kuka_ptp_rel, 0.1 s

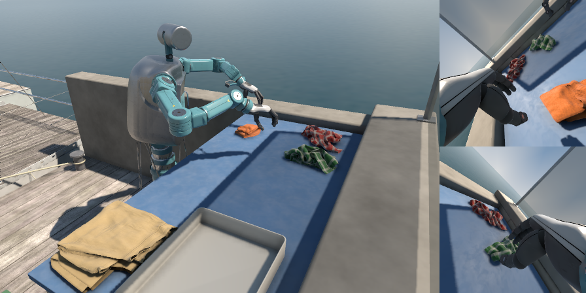R joints 68 71 -56 118 44 -53 47, 580 -311 163, 34 4 -94, 93 12 34, 40, tips 15 20 124, 21 74 125, 4 74 126. L joints 93 36 -85 115 44 -64 60, 550 50 140, 18 -9 -98, -87 45 -21, 56, tips 15 -11 125, 21 -81 126, 4 -82 126. Torso joints 234. Base. Camera 363 -1665 752, -1 89 -46, 100 -1 -3

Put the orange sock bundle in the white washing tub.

R: GRIP(39.4)
L: PTP_REL {A1 -0.44, A2 -1.39, A3 -0.54, A4 0.23, A5 -0.59, A6 -1.15, A7 0.62}
L: GRIP(52.5)
L: SET_index({index_x 0.0, index_y 2.5, index_z 0.0})
L: SET_middle({middle_x 0.0, middle_y -1.2, middle_z 0.0})
